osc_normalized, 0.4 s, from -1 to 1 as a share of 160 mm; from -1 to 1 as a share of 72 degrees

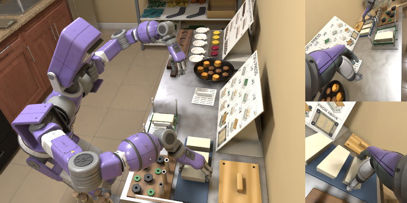R 640 -148 32, 1 0 -100, 100 -3 1, 92, tips 15 -9 124, 21 99 126, 4 98 125, -13 98 122. L 494 363 151, 0 0 -100, -70 72 0, 42, tips 15 -18 125, 24 -75 126, 6 -76 125, -10 -40 66. Base. Camera 705 -759 936, -24 72 -65, 97 23 -10

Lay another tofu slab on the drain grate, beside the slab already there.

[-0.039, 0.047, 0.420, 0.000, 0.000, 0.000, -0.52, -0.001, 0.018, 0.001, -0.001, -0.021, 0.003, 0.000, -0.026, -0.001, 0.000, 0.000, 0.000, 0.000, 0.000, 0.000, 0.000, 0.000, 0.000, 0.11, 0.000, 0.000, 0.000, 0.000, 0.000, 0.000, 0.000, 0.000, 0.000, 0.000, 0.000, 0.000, 0.000, 0.000, 0.000]
